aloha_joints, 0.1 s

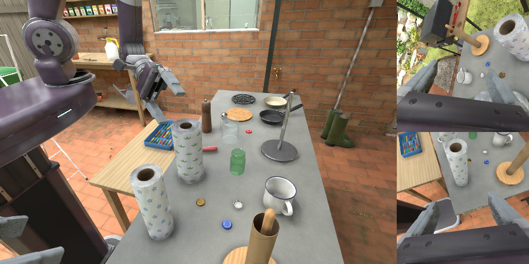R joints 28 24 23 130 74 44 -1, 322 -159 291, 17 66 -73, 98 -19 5, 94. L joints 38 19 34 137 -67 -65 101, 369 193 335, 73 -50 -48, -57 -5 -82, 94. Torso joints 893. Base. Camera 596 -206 547, -29 78 -55, 95 32 -5
[0.664, 0.332, 0.592, 2.397, -1.177, -1.137, 1.757, 1.00, 0.485, 0.425, 0.400, 2.270, 1.283, 0.762, -0.015, 1.00, 0.893, 0.000, 0.000, 0.000]

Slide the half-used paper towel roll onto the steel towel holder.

[0.602, 0.369, 0.598, 2.399, -1.135, -1.129, 1.891, 1.00, 0.486, 0.428, 0.402, 2.267, 1.285, 0.761, -0.018, 1.00, 0.894, 0.000, 0.000, 0.000]
